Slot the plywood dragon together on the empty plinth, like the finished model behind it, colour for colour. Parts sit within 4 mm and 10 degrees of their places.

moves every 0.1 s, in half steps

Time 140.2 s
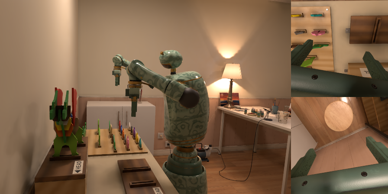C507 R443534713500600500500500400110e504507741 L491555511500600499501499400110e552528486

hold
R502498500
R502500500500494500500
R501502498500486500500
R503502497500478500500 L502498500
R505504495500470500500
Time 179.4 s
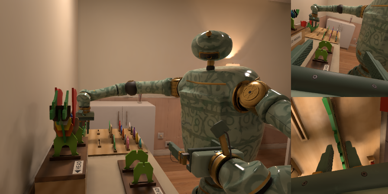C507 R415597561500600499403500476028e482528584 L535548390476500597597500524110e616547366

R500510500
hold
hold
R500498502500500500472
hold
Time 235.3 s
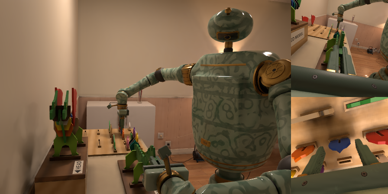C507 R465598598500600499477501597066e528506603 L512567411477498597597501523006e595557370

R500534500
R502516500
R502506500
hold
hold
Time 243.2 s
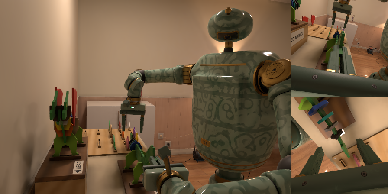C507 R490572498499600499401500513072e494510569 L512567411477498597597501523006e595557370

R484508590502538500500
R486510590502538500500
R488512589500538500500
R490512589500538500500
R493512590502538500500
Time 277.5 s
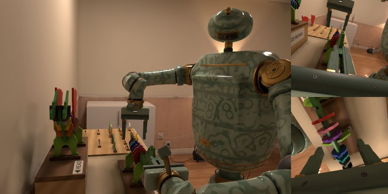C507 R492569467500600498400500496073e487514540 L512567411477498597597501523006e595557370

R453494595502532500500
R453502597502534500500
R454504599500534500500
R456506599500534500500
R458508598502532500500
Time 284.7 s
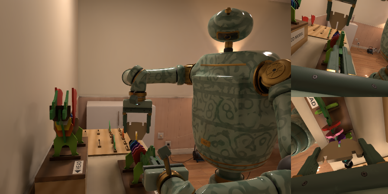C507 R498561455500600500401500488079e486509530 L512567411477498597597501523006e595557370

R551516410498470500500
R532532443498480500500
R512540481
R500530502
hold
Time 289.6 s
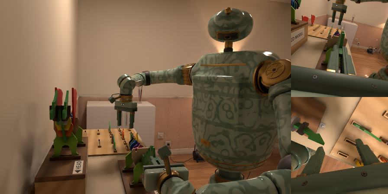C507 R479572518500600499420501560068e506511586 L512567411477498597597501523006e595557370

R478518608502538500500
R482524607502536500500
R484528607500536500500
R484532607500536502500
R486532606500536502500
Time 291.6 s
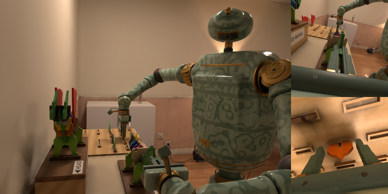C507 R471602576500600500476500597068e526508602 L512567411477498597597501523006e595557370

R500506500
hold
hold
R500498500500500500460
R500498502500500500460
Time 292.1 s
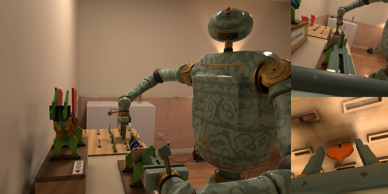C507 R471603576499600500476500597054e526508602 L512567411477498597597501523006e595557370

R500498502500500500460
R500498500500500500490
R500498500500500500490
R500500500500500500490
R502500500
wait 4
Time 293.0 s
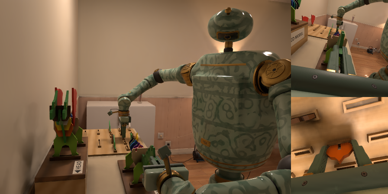C507 R471603576499600500476500597051e526508602 L512567411477498597597501523006e595557370

R500476500
R501452494498498500500
R505444460498488500500
R510448422500476500500
R511450401502470500500
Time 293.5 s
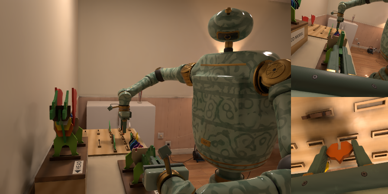C507 R472593568499600500467500595051e527506603 L512567411477498597597501523006e595557370

R512450396500470498500
R515450398500470498500
R515450398500470498500
R515452398500468500500e455514467
R515454398498468500500e452512462
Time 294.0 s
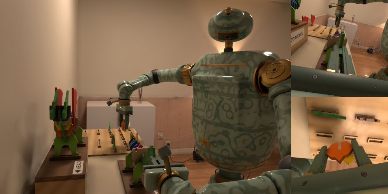C507 R475580541499600500442499582051e519509597 L512567411477498597597501523006e595557370

R517454397498468499500e446508453
R521456396500470498500
R523462396500468500500
R522468394500468500500
R524472394500466500500
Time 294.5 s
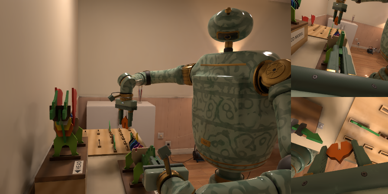C507 R480569514499600500421500562051e503512582 L512567411477498597597501523006e595557370

R528478393500466500500
R530484392498466499500
R530486392498468499500
R532488392498466500500
R534488393498466500500
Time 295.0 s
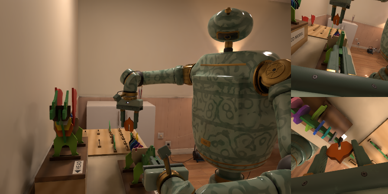C507 R487564485500600500406500535051e490512558 L512567411477498597597501523006e595557370

R536490393500466500500
R536490393500466500500
R537492395498466500500
R539494394498466500500
R541496394498466500500
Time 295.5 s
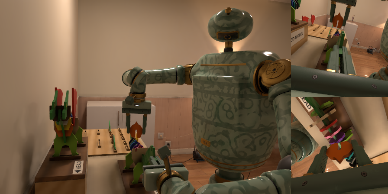C507 R497562457500600500400500504051e487510528 L512567411477498597597501523006e595557370

R541496394498466500500
R541494396498466500500
R539498402498470500500
R525512439498480500500
R509524477
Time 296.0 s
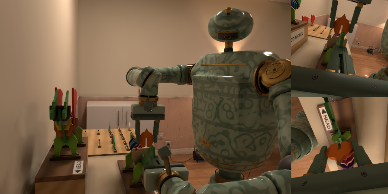C507 R507563432500600500403500477051e493508503 L512567411477498597597501523006e595557370

R498520500
hold
hold
hold
R502502500
R501508498498500500500
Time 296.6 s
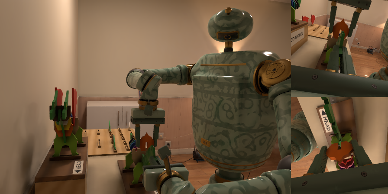C507 R507566432500600499403500476051e493510503 L512567411477498597597501523006e595557370

R501516498
R502520500e502520500
R500522500e503520497
R502522501e502518500
R502518501
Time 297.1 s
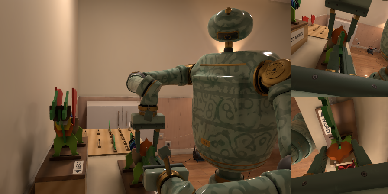C507 R507571431500600499403500476051e493514503 L512567411477498597597501523006e595557370

R502514501
R500512502
R500514500
R500522500
R500530500
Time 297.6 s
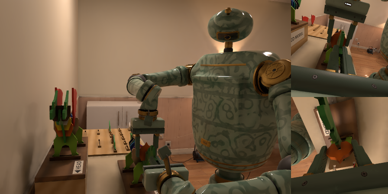C507 R507575431500600499403500476051e493516503 L512567411477498597597501523006e595557370

R500534502
R500534502500498500500
R500522502
hold
hold
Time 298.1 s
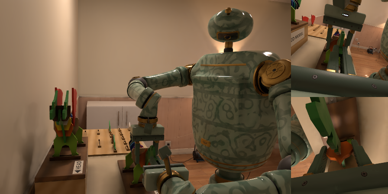C507 R506580432500600499403500476051e494519503 L512567411477498597597501523006e595557370

R500504502
R500500502500500500515
hold
hold
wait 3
R500460500
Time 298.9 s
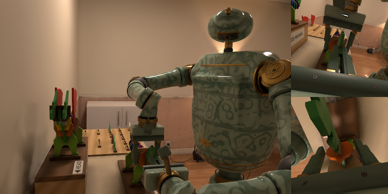C507 R506580432500600499403500476066e494519504 L512567411477498597597501523006e595557370

R499424506500502500500
R491426533500514500500
R483454566500526500500
R476478590502532500500e475500584
R474492599502536500496
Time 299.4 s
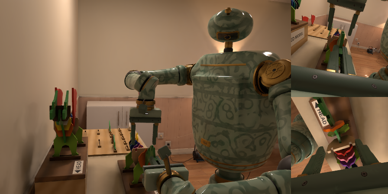C507 R503566443499600499400499491066e489512515 L512567411477498597597501523006e595557370

R477502602502538500500
R477508602500538500500
R479510604500536498500
R482510605501536498500
R482510605502538500500
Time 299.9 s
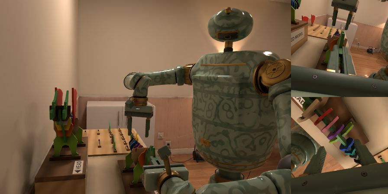C507 R497568470500600498403500524062e487515543 L512567411477498597597501523006e595556370

R483510603502538500500
R486510604502538500500
R488512606502538500500
R490514605502536500500
R492514605502536500500
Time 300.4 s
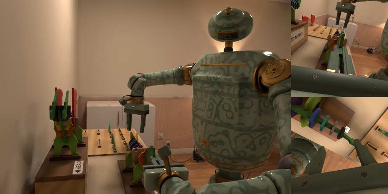C507 R493571497499600499417500555062e496515570 L512567411477498597597501523006e595556370

R494518604502536500500
R494522604500536500500
R496526604500536500500
R498530603500536500500
R502532602500536500500
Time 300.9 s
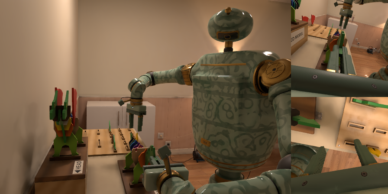C507 R492577525499600499439500579062e514512593 L512567411477498597597501523006e595556370

R502534602502536500500
R503534600502534500500
R503534600500534500500
R504534602500534500500
R504532596500532500500
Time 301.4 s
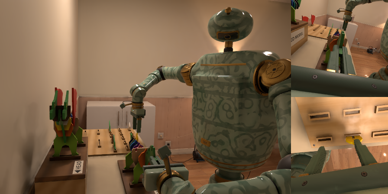C507 R493587551500600499467501595062e532502605 L512567411477498597597501523006e595556370

R504524559500520502500
R503514522
hold
hold
hold
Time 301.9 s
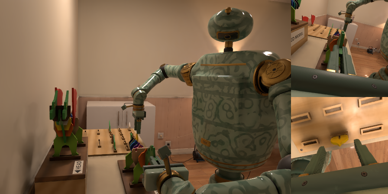C507 R493590559499600500476500597062e536500607 L512567411477498597597501523006e595556370

R500524498
R500548498500502498500
R500558500
R500550502
R500532500
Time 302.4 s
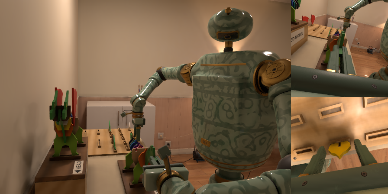C507 R493602559500600499477501597062e531504605 L512567411477498597597501523006e595556370

R502516500
R500506500
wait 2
R500498500500500500460
R500498500500500500460
R500498500500500500460
hold
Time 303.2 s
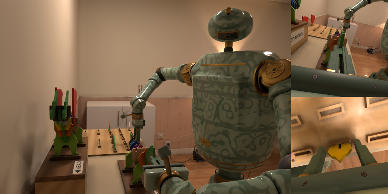C507 R493603559500600499477501597062e530505604 L512567411477498597597501523006e595556370

hold
R502500500500500502460
R502500500500500502490
R500500502500500500490
R500500502500500500490
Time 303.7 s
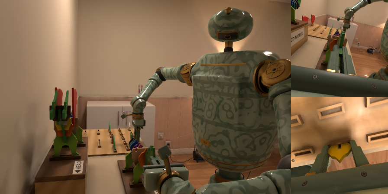C507 R493603559499600499477500597045e530505605 L512567411477498597597501523006e595556370

hold
hold
hold
hold
R500476500
R501454494500498500500
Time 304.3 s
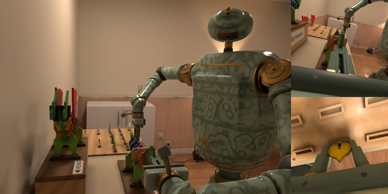C507 R493600559499600500477500597045e531504605 L512567411477498597597501523006e595556370

R501442459500486498500
R500444422500474498500
R498446404502468500500
R497446400500468500500
R499446400500468500500
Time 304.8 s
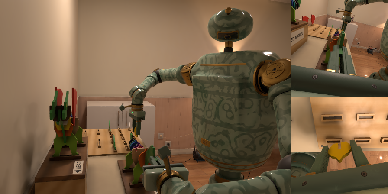C507 R492585538499600500454500589045e524508601 L512567411477498597597501523006e595556370

R499446402500468500500
R499446402500468500500e431522444
R501446401500468498500
R505448400500466498500
R507454398498466499500
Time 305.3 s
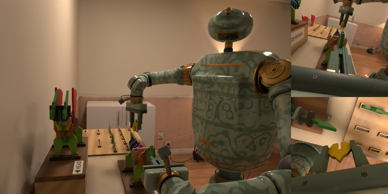C507 R493571512500600500430500571045e506514585 L512567411477498597597501523006e595557370

R508464395498464500500
R510474393500464500500
R513480392500464500500
R515482392498464500500
R517482391498462500500
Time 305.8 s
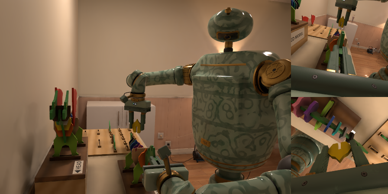C507 R496565483500600500410500544045e491514558 L512567411477498597597501523006e595557370

R517482391498462500500
R519482391498462500500
R522482392498464500500
R522484392498464500500
R524484392498462500500
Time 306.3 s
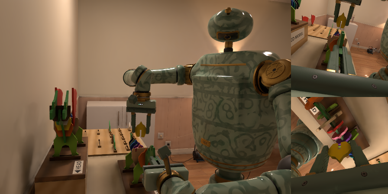C507 R501561454500600500401500511045e487510528 L512567411477498597597501523006e595557370

R526484393498462500500
R528484393498462500500
R528484393498462500500
R526488399498464500500
R516502437496478501500
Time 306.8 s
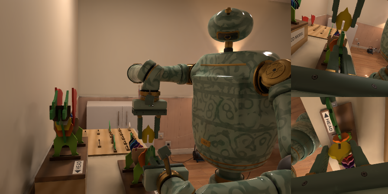C507 R508557427500600500403500478045e494504500 L512567411477498597597501523006e595557370

R505518478
R498516500
Re499514502
hold
hold
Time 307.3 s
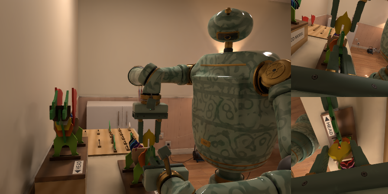C507 R508560426500600499403500477045e495507498 L512567411477498597597501523006e595557370

R500502498502500500500
R499508494
R499514496
R500520500
R500522502
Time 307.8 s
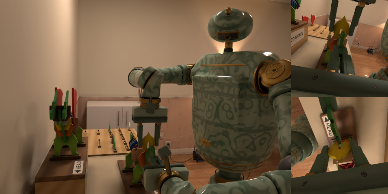C507 R508563425500600500403500477045e495508497 L512567411477498597597501523006e595557370

R502522500
R502516500
R502514501
R502512500
R500514500
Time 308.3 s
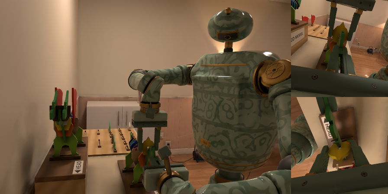C507 R508566425500600500403500477045e496510497 L512567411477498597597501523006e595557370

R500524500
R500536500
R499536502
R500534502
R500522502
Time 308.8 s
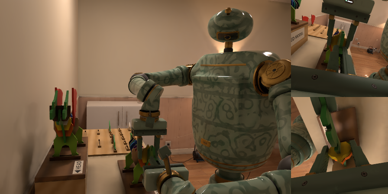C507 R508573425501600500403500477045e496514497 L512567411477498597597501523006e595557370

hold
hold
R500504502
R499500502502500500515
hold
hold
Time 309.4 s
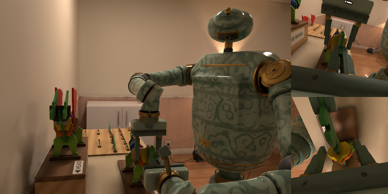C507 R508574425501600500403501477060e496514497 L512567411477499597597501523006e595557370

hold
hold
hold
R502460500
R499426506
R490432535498508500500
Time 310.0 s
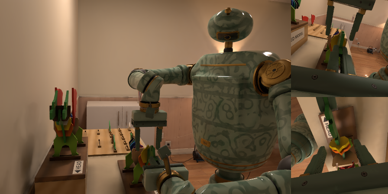C507 R508564427500600500403500477060e495509497 L512567411477499597597501523006e595557370

R482462570500516500500
R475486594500522500500e465504588
R473498603500524500500e468514600
R474508607502524500500e475516603
R474512607502524500496
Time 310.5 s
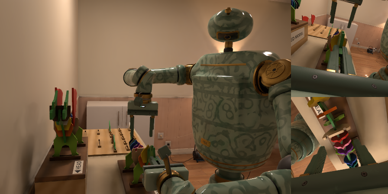C507 R501562451500600500400500497059e488509520 L512567411477499597597501523006e595557370

R476514606501526498500
R476514608502526500500
R476516608502524500500
R478516606502524500500
R478516606500524500500
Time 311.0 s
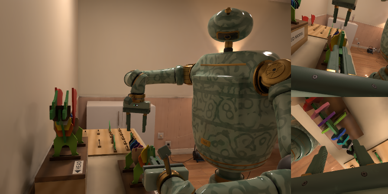C507 R495566479500600499402500520056e488512549 L512567411477499597597501523006e595556370

R480516607500524500500
R480516607502524500500
R480516607502524500500
R482516605502524500500
R482514605500524500500
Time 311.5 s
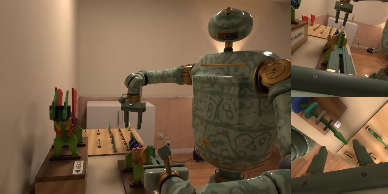C507 R489570507500600499409500540056e499512576 L512567411477499597597501523006e595556370

R482514605500524500500
R482516607502524500500
R484516607502524500500
R484514607500524500500
R486514606500524500500
